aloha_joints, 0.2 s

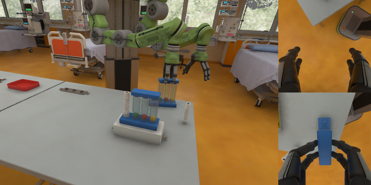R joints -40 11 67 33 124 143 5, 465 125 150, -1 0 -100, -93 36 0, 29, tips 18 -22 146, 18 23 146, -18 23 146, -18 -22 146. L joints 29 -39 91 63 116 153 111, 382 362 136, 1 -1 -100, -91 -40 -1, 126, tips 18 74 147, 18 -74 147, -18 -74 147, -18 74 147. Torso joints 762. Base. Camera 1130 -274 415, -86 31 -41, 32 95 5
[0.506, -0.681, 1.587, 1.104, 2.030, 2.670, 1.933, 1.00, 0.018, 0.074, 0.147, 0.018, -0.074, 0.147, -0.018, -0.074, 0.147, -0.018, 0.074, 0.147, -0.698, 0.185, 1.164, 0.576, 2.158, 2.499, 0.082, 0.23, 0.018, -0.022, 0.146, 0.018, 0.023, 0.146, -0.018, 0.023, 0.146, -0.018, -0.022, 0.146, 0.762, 0.000, 0.000, 0.000]

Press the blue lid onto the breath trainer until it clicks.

[0.506, -0.681, 1.587, 1.103, 2.030, 2.670, 1.933, 1.00, 0.018, 0.074, 0.147, 0.018, -0.074, 0.147, -0.018, -0.074, 0.147, -0.018, 0.074, 0.147, -0.697, 0.180, 1.148, 0.589, 2.169, 2.485, 0.092, 0.11, 0.018, 0.004, 0.135, 0.018, -0.016, 0.125, -0.018, -0.015, 0.126, -0.018, 0.014, 0.128, 0.762, 0.000, 0.000, 0.000]
